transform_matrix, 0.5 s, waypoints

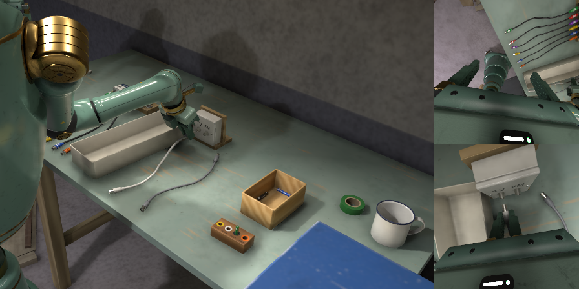R 354 -533 54, 27 -34 -90, -78 -62 0, 12. L 474 -42 323, 0 0 -100, 0 -100 0, 110. Camera -846 -371 781, 83 -17 -53, -17 -98 5
right matrix: 0.562 -0.782 0.269 0.354 -0.704 -0.623 -0.340 -0.533 0.434 0.002 -0.901 0.054; gripper: 0.012
left matrix: 1.000 0.001 -0.001 0.474 0.001 -1.000 0.000 -0.042 -0.001 0.000 -1.000 0.323; gripper: 0.110

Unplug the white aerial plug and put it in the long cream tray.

right matrix: 0.562 -0.782 0.269 0.359 -0.705 -0.623 -0.340 -0.523 0.433 0.001 -0.901 0.239; gripper: 0.000
left matrix: 1.000 0.001 0.000 0.473 0.001 -1.000 0.000 -0.042 0.000 0.000 -1.000 0.323
